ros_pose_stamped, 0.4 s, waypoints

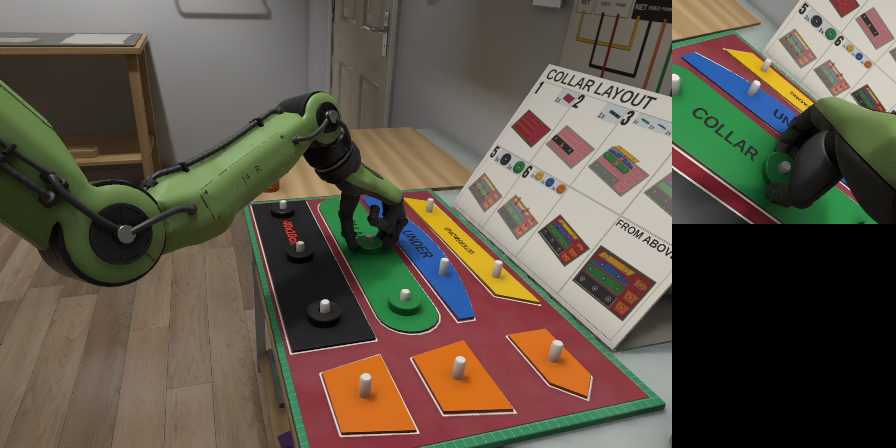R 599 -370 32, 0 -1 -100, 81 -59 0, 33, tips 15 21 125, 23 70 125, 6 70 125, -10 43 56. Base. Camera 7 -684 397, 75 48 -45, 55 -84 3
pose: {position: {x: 0.5990, y: -0.3697, z: 0.0319}, orientation: {x: 0.890, y: 0.455, z: -0.004, w: 0.002}}
gripper: {position: 0.0334}
thumb: {thumb_x: 0.0145, thumb_y: 0.0215, thumb_z: 0.1245}
index: {index_x: 0.0234, index_y: 0.0695, index_z: 0.1252}
middle: {middle_x: 0.0060, middle_y: 0.0703, middle_z: 0.1255}
ring: {ring_x: -0.0098, ring_y: 0.0426, ring_z: 0.0560}
base: {forward: 0.0000, left: 0.0000, turn_left: 0.000}

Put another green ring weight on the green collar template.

pose: {position: {x: 0.5996, y: -0.3690, z: 0.0317}, orientation: {x: 0.891, y: 0.454, z: -0.004, w: 0.003}}
gripper: {position: 0.0355}
thumb: {thumb_x: 0.0145, thumb_y: 0.0193, thumb_z: 0.1245}
index: {index_x: 0.0235, index_y: 0.0717, index_z: 0.1253}
middle: {middle_x: 0.0060, middle_y: 0.0724, middle_z: 0.1255}
ring: {ring_x: -0.0098, ring_y: 0.0422, ring_z: 0.0563}
base: {forward: 0.0000, left: 0.0000, turn_left: 0.001}
